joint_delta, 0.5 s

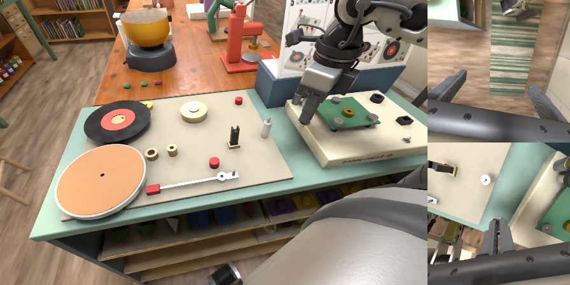R joints 91 98 -78 131 -81 100 16, 275 -381 118, 0 0 -100, 28 -96 0, 6. L joints 125 85 -94 124 111 -114 104, 290 350 210, 0 0 -100, -87 50 0, 110. Torso joints 318. Base. Head -32 48. Camera 107 -42 389, 57 -35 -74, -53 -85 0

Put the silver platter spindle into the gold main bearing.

R523597494308459542208495 B500500500 E501500
